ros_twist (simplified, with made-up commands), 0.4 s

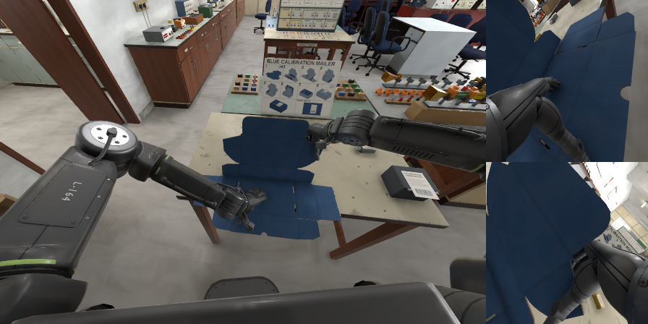R 536 -260 179, 13 4 -99, 95 27 14, 47, tips 13 -31 89, 16 26 87, 4 30 85, -8 29 82, -16 31 75. L 377 -57 2, -3 4 -100, -65 76 5, 81, tips 12 31 89, 17 -110 90, 4 -111 90, -10 -111 88, -26 -106 69. Base. Head -4 50. Camera 130 -6 589, 64 -4 -77, -7 -100 0

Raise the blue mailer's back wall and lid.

right_twist: {linear: {x: -0.186, y: 0.039, z: -0.023}, angular: {x: 0.04, y: -0.06, z: 0.58}}
right_gripper: {position: 0.048}
right_thumb: {thumb_x: 0.000, thumb_y: 0.000, thumb_z: 0.000}
right_index: {index_x: 0.003, index_y: 0.015, index_z: 0.004}
right_middle: {middle_x: 0.000, middle_y: 0.000, middle_z: 0.000}
right_ring: {ring_x: 0.000, ring_y: 0.000, ring_z: 0.000}
right_little: {little_x: 0.000, little_y: 0.000, little_z: 0.000}
left_twist: {linear: {x: 0.000, y: 0.000, z: 0.000}, angular: {x: 0.00, y: 0.00, z: 0.00}}
left_gripper: {position: 0.081}
left_thumb: {thumb_x: 0.000, thumb_y: 0.000, thumb_z: 0.000}
left_index: {index_x: 0.000, index_y: 0.000, index_z: 0.000}
left_middle: {middle_x: 0.000, middle_y: 0.000, middle_z: 0.000}
left_ring: {ring_x: 0.000, ring_y: 0.000, ring_z: 0.000}
left_little: {little_x: 0.000, little_y: 0.000, little_z: 0.000}
cmd_vel: {linear: {x: 0.000, y: 0.000}, angular: {z: 0.000}}
head: {pan: 0.00, tilt: 0.00}
